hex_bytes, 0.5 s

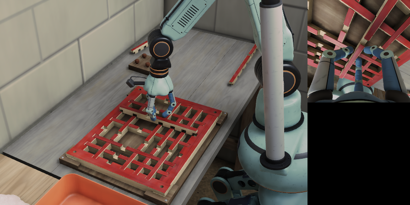R 10 821 1098, -3 100 -5, 48 6 87, 31, tips 0 -24 147, 20 12 146, -20 12 147. Base. Camera 889, 0 58 82, 100 0 0

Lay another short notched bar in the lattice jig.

8057567F57E98077F7C81800800800800800800800800800800800800
